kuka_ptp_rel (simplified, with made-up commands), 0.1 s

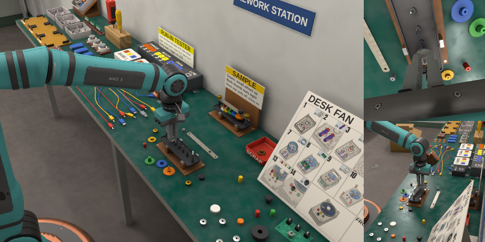R joints 23 -1 111 0 70 -98, 585 -226 861, 0 0 -100, -96 26 0, 9. Camera -124 -869 1639, 61 52 -60, 64 -76 0

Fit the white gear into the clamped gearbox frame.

PTP_REL {A1 0.00, A2 0.05, A3 0.14, A4 0.00, A5 -0.19, A6 0.00}
GRIP(0.2)
